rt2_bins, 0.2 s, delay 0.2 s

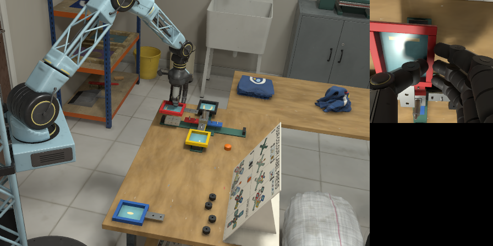R 733 284 113, 0 1 -100, 56 83 1, 6, tips 0 -17 175, 30 12 177, 0 12 178, -30 11 178. Base. Camera -28 -1409 1117, 37 77 -52, 92 -39 7

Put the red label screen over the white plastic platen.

0 128 128 121 128 128 128 255 128 128 128 128 128 128 128 128 128 128 128 128 128 128 128
